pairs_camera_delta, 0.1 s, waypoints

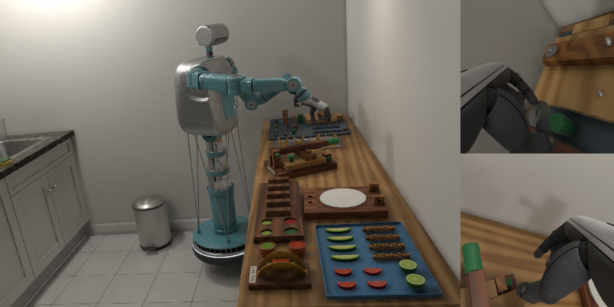R 424 -142 1918, 19 88 44, 83 9 -55, 28, tips 14 17 124, 15 77 125, 6 43 74. L 465 -312 2749, 10 94 32, -70 30 -65, 16, tips 17 -25 106, 18 -68 108, 6 -43 65. Base. Camera 734, -11 -94 -31

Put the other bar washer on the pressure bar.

R: position x=+0 y=+0 z=+0 rotation rx=-0.1 ry=-0.1 rz=+0.0 grip=-1 thumb thumb_x=+0 thumb_y=+0 thumb_z=+0 middle middle_x=+0 middle_y=+0 middle_z=+0 | L: position x=+69 y=+3 z=-31 rotation rx=-0.1 ry=-0.3 rz=-0.7 grip=-14 thumb thumb_x=+0 thumb_y=-1 thumb_z=-1 index index_x=+0 index_y=+5 index_z=-2 middle middle_x=+0 middle_y=+0 middle_z=+0 | base forward=+0 left=+1 turn_left=+0.0
